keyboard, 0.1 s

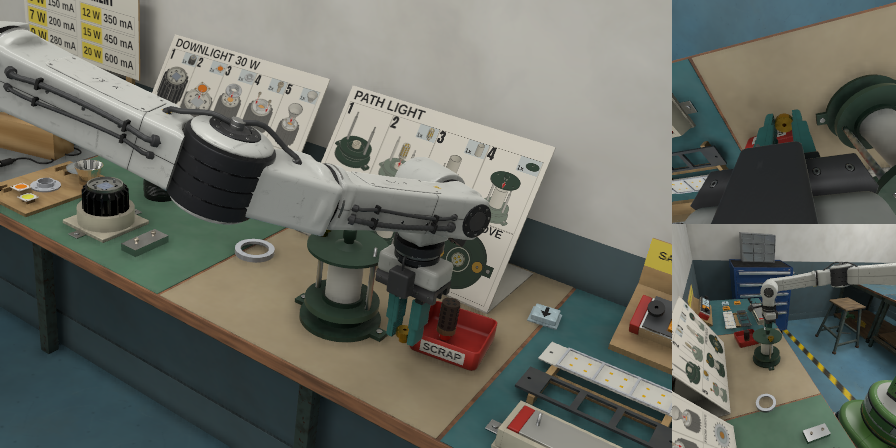R 164 637 965, 0 100 0, -80 0 59, 24. Camera 1552, 4 44 90, 100 -10 0

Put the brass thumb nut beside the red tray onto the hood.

> a2 r13 w3 q4 x24
